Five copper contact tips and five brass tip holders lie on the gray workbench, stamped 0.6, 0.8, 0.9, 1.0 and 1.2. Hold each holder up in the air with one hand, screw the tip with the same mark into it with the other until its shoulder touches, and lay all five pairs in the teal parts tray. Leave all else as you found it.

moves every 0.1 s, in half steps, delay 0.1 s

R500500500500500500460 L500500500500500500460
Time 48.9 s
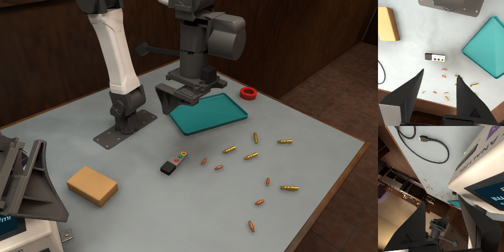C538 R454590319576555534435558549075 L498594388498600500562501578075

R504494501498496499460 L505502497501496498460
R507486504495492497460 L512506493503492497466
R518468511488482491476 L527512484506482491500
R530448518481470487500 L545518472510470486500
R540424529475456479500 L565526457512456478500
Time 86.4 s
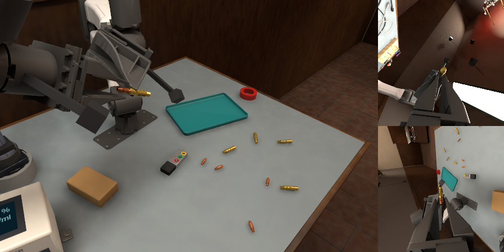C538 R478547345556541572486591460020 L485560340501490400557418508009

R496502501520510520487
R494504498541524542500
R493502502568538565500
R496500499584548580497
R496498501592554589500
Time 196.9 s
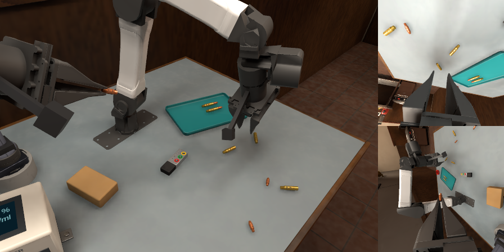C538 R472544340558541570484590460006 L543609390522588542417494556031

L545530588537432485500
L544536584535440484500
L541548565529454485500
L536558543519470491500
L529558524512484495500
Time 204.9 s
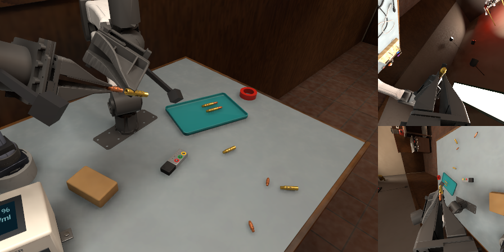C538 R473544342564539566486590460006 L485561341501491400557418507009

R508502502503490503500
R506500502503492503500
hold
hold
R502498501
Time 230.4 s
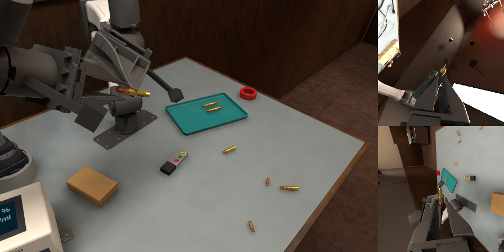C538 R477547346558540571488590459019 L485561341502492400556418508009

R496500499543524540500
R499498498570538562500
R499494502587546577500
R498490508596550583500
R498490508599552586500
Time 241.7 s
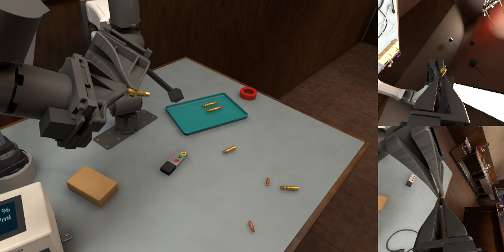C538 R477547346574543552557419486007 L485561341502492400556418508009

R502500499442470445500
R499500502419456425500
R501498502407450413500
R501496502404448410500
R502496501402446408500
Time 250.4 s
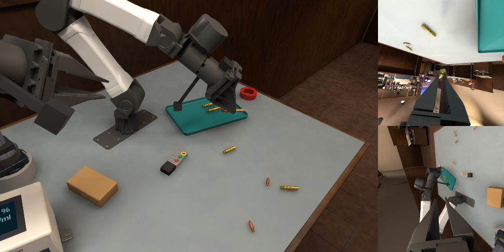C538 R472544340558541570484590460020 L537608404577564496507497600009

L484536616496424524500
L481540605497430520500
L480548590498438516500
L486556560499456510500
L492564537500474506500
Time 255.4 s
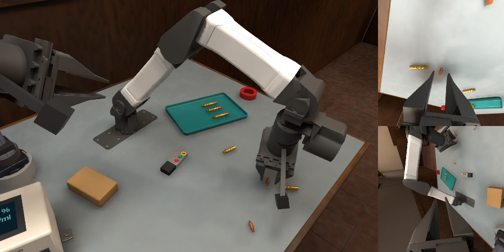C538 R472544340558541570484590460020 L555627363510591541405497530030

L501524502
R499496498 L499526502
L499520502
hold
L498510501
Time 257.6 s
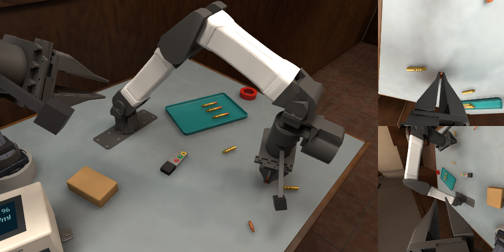C538 R472544340558541570484590460020 L554627364509591541405496531007

L460416471485550496500
L446424463482566497500
L438432461483576495500
L435434464485580494500
L436436469488580491500
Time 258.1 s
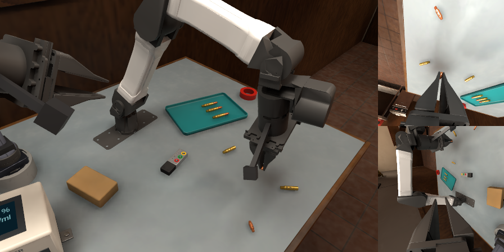C538 R472544340558541570484590460020 L546610357525594523423505563007

L436438475489580487500
L437442479490580483500
L438446484493580480500
L440450486494580476500
L441454489495580472500
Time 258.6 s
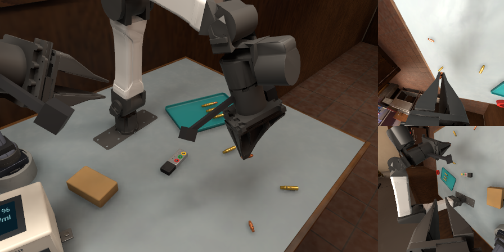C538 R472544340558541570484590460020 L533598351541591496473517595007

L442456491498578468500
L446458494499578465500
L449462497500576463500
L451466499499574458500
L452466502500570454500
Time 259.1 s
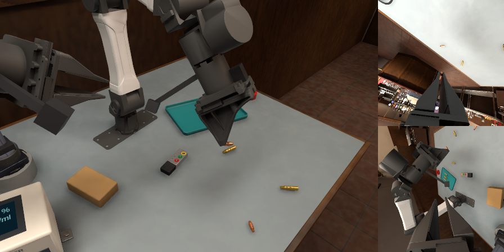C538 R472544340558541570484590460020 L522589349550580466534518592007

L454468502500568452500
L456468503501566449500
L456470501502564447500
L456470501500562444500
L460470502499560440500
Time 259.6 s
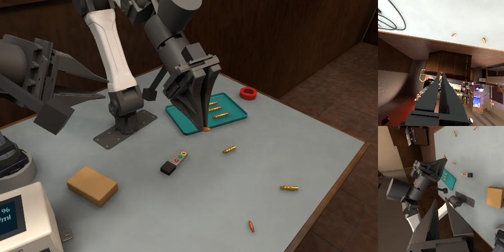C538 R472544340558541570484590460020 L512582350552561440577496563007

L463470500498556437500
L463470500498554435500
L461470498497550433500
L461468498496548431500
L457466497494544428500
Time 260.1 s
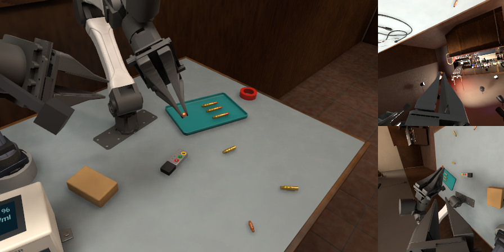C538 R472544340558541570484590460020 L504575350545537419586457528007

L455464497492540428500
R502498501501500498507 L449460489493534434500
R505502505 L446458477493524448500
R510508511499500498500 L444454471495514464500
R512514516 L450462468497506481500
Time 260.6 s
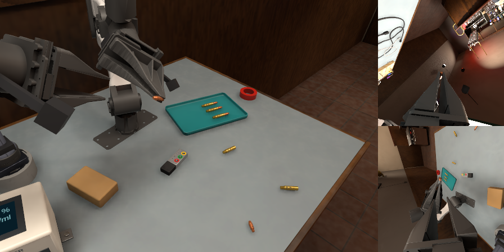C538 R472543340558541571485591460027 L494567347532514406561421509007

R513518520 L462470473499502489500
R512518516 L469472475
R510514511 L478476482
R507508506
hold
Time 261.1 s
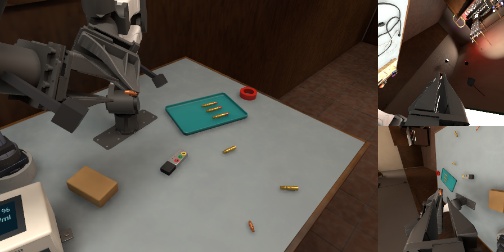C538 R474546343558541570486590459027 L485562342529511405554416507007

hold
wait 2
R508508508
R515514514501498498500
R519516515502498499500
R517514513
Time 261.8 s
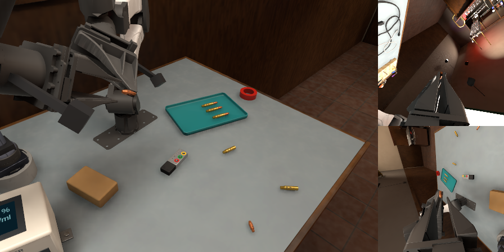C538 R476547344558541571486590459027 L485561341530511405553416507007

R511510511
R508508510
hold
R503506503
hold
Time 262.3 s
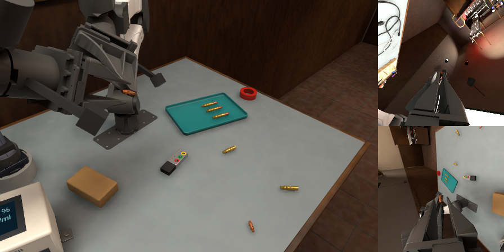C538 R478548346558540571487591460027 L485561341530511405553416507007

hold
hold
R502500501500500500500
R500496500501502498500
hold
hold
hold
R498498499
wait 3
R496496499
R496496501502500499500
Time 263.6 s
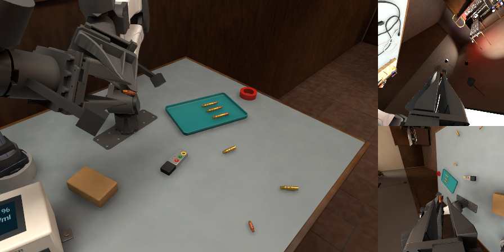C538 R478548346559539571487591460027 L485561341530511405553416507007

R495496503
hold
R498496501501500498500
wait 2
R498498499501500498474
hold
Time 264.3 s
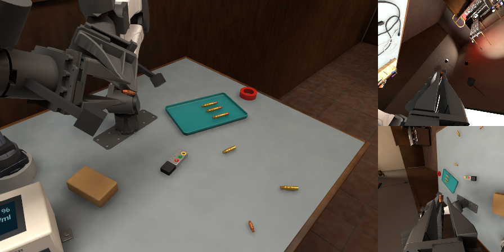C538 R478548346559539571487591461024 L485561341530511405553416507007

hold
hold
R498498501500500500500
hold
R498496499
hold
hold
L500490500498498499520
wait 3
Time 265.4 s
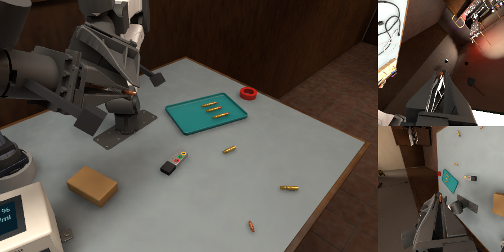C538 R478548346559538571488591461007 L485561342530511405553416507026

L505496503
L513502507
R495494497 L521514514501500502504
R492490492 L536528522502498507500
R481482485499500502500 L549534517506488518500
R474474472499500504500 L561536506509476529500
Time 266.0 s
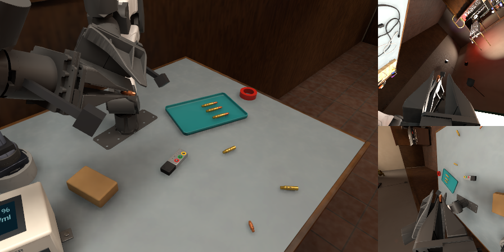C538 R477548345559539571487591461007 L488562344531510405554416508031

R472468466 L572538494508464541500
R475470471499502502500 L584540487507456552500
R480480480 L595544484506448557500
L603548488504442557500
R495490495 L607556493500440556500
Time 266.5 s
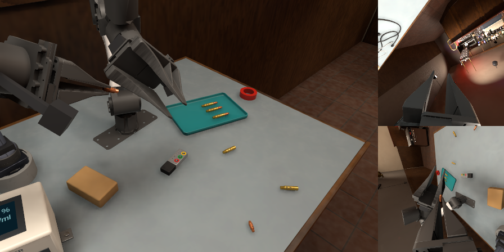C538 R472544340558541570484590460007 L505570343550528418573435522031

L610562500498436553500
L611564509497434551500
L613566511494432546500
L615572518493430544500
L616578524491428541500
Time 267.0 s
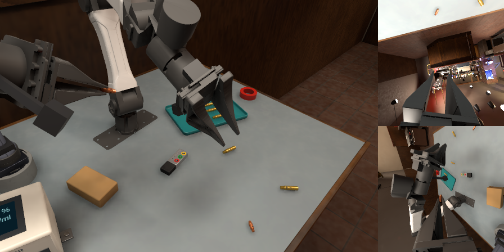C538 R472544339558542570483590460007 L528583343567550446573466559031

L617584533490426539500
L617590543491424535500
L612596552489424532500
L608600560490426528500
L596600560491432525500
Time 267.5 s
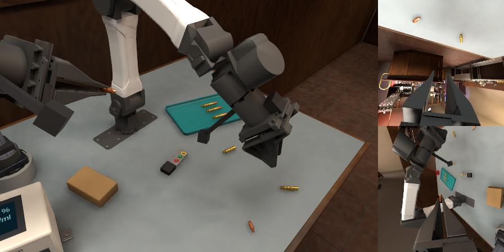C538 R472544339558542570483590460007 L552600350571568480537488592031

L577596553493444519500
L558588540495460511500
L543582524498474508500
L532570511
L524552502
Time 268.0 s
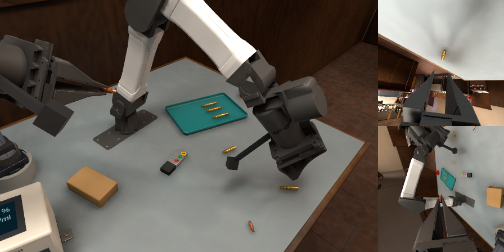C538 R472544339558542570483590460007 L568620360565576503501495600031

L515536498
L509526496
L506522502
hold
hold
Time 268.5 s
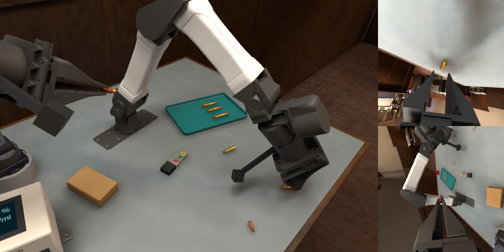C538 R472544339558542570483590460007 L571627359565576504499496600031

hold
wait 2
L499518504
L501526504
L501526504
L501520504
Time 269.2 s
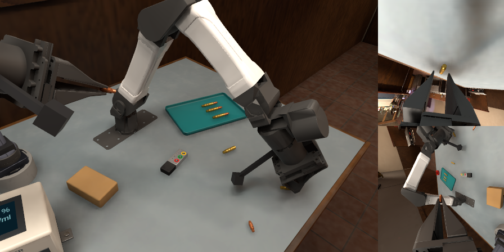C538 R472544339558542570483590460007 L571630359564577504499496600031

L501512502
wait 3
L499510504
hold
hold
L499508504501500502470
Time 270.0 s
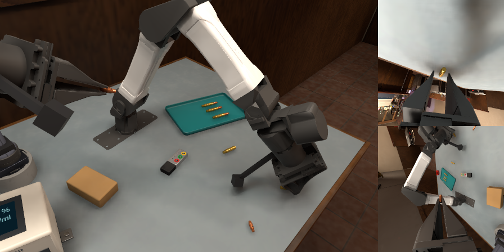C538 R472544339558542570483590460007 L572631359565576504499496600031

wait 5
L498506506
L497498505
L495484505
L493460504500502500500
L491434502499506498500
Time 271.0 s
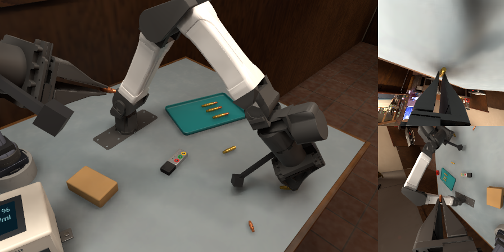C538 R472544339558542570483590460007 L571631360564577504499495600009

L484412490495516495500
L474398474492528490500
L455390457488546482500
L432388445487560478500
L416396443488570474500
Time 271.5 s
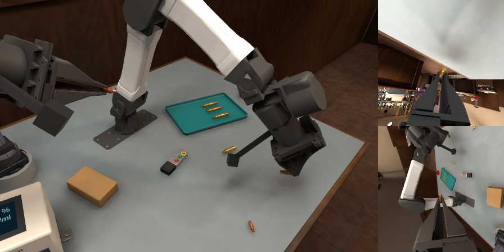C538 R472544339558542570483590460007 L566614356567574491514499599009

L409402447489574470500
L405408454491574464500
L402412464492570461500
L400416470491568456500
L399420475489566454500
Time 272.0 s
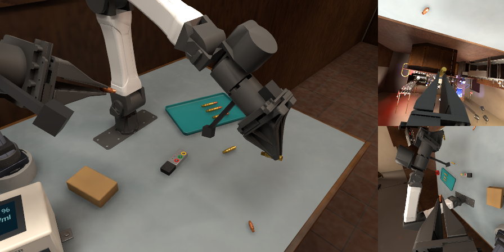C538 R472544339558542570483590460007 L548593345566555450562497578009

L396426479490566450500
L394432485491562448500
L395436489490560444500
L396440493489558441500
L394446501487556439500
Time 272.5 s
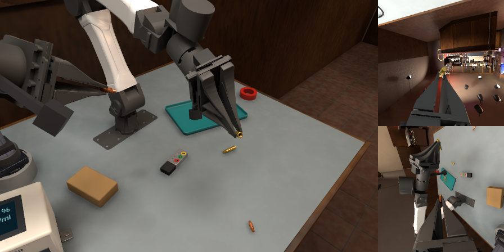C538 R472544339558542570483590460007 L526577341550528418586472542009

L393452507485552438500
L392456511484550436500
R498492499 L394460511483546438500
R501492504499498496500 L402466511484540442500
R504494507499498496500 L411474509485532448500
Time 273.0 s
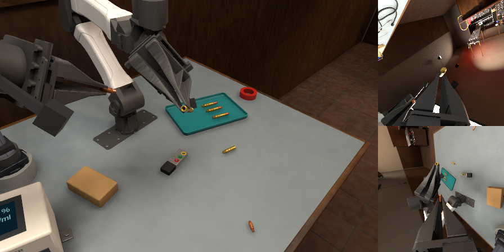C538 R472544340558542570484590460007 L503567342520501402576436515009

R507498514499498496500 L425478503488524460500
R509502519499498496500 L437480496493516473500
R509504519 L451478491494510482500
R511506513499498498500 L466484487
R508508508 L482490489
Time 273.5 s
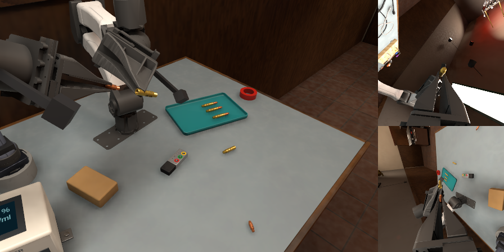C538 R473544342558540571486590459007 L487562342501490400558419509009

hold
L498490499
hold
hold
hold
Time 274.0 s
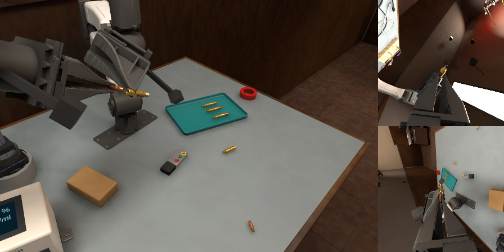C538 R474544343558541571486590459007 L485561341500490400557418508009

R507506506
R508512508500500500500
R511514507
R507512504
R505506503
hold
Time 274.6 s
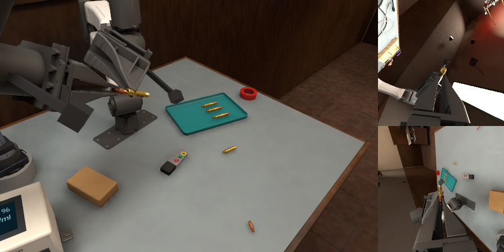C538 R475546344558541571486590459007 L485561341500490400557418508009

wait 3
R503500503
R503496503
R507494506
R508494508501500498500
hold
R507498504501500498500 L500490500499500498500
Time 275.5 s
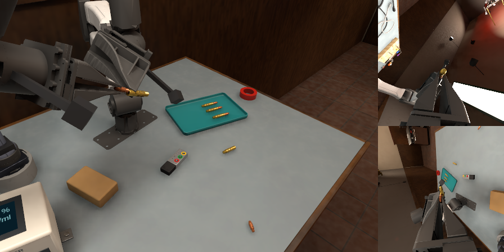C538 R476546344558541571487590459007 L485561341501491400557418508009

hold
hold
R505498505
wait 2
R506502500506494500500
R505506495511488499500
R505510497511486499500
R505514495508490500500
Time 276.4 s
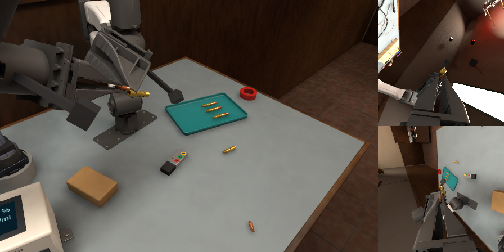C538 R476545344556538574489592461007 L485562341501491400557418508009

R505512497504494501500
hold
hold
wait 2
R499508496499500502500
R496506491
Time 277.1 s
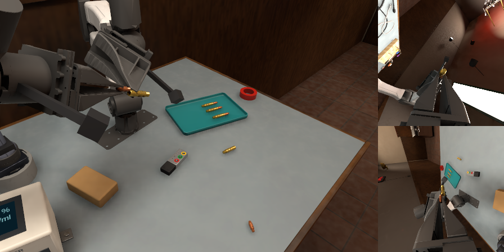C538 R476546343553535578491593464007 L485562341501491400557418508009

R492504490499500504500
R492498492
hold
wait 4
R499486502
R501484504501500498500
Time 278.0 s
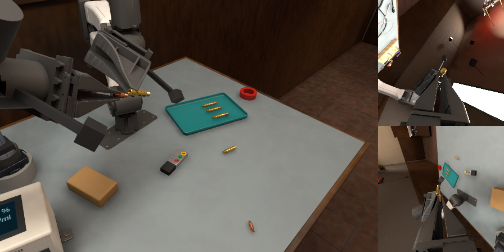C538 R475548342552537577488592464007 L485561341501491400557418508009

R503484503
R505488505
hold
hold
hold
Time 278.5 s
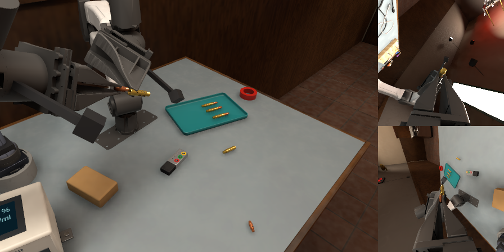C538 R476545343552536577489593464007 L485561341501491400557418508009

hold
hold
R499504502
R499504502500500500500
R499506502
R498508501
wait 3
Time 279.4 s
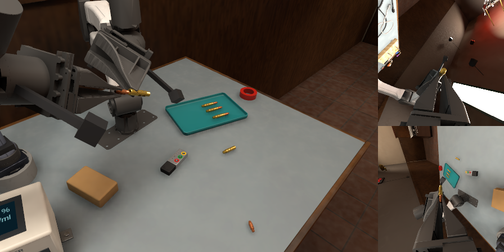C538 R476547343552537577489593464007 L485561341501491400557418508009

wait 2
R501494504
R504494507
R506494508
R509494506
R509496506
R507496506
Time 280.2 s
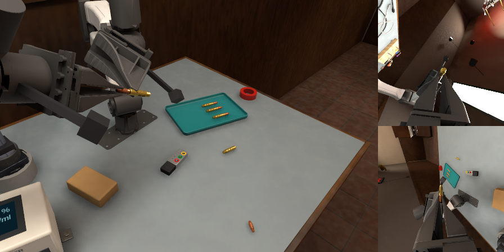C538 R476546344552537577489593464007 L485561341501491400557418508009

R505494505501500496500
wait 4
R504494507511504507500
R504496507523512521500
R506496508547526548500
R506496510568536570500
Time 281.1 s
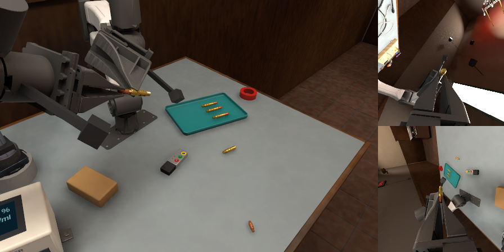C538 R477547344553536577482593469007 L486561341502491400557418509009

R504494509583544586500
R503494511588546591500
R503492511589546594500
R503492511589546594500
R503492513591546592500
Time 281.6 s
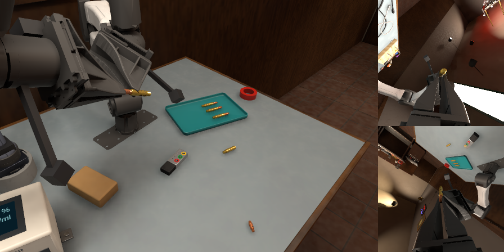C538 R477547344559526576430564533007 L486561341502491400557418509009

R502490515591546592500
R505490514591546592500
R505490514591546592500
R505488514590546592500
R503488511590546592500
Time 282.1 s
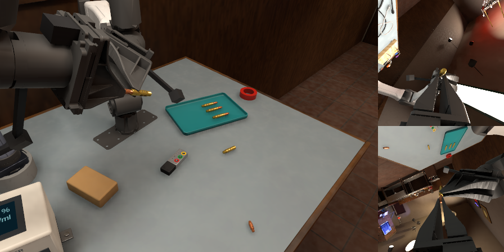C538 R477547344570524568438473574007 L486561341503491400557418509009

R504488509590546592500
R504488507590546590500
R504488507590548590500
R504488507591548592500
R505492505591548592500
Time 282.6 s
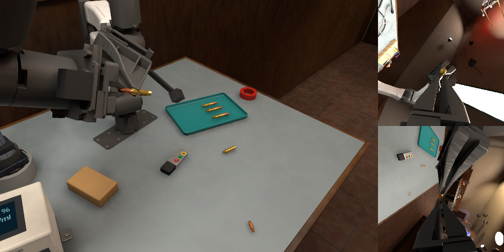C538 R477547344574534559508410542007 L486561341502490400557418509009

R505492505588546589500
R503494505570536570500
R503494503551526549500
R501494504529514524500
R503494503514506510500
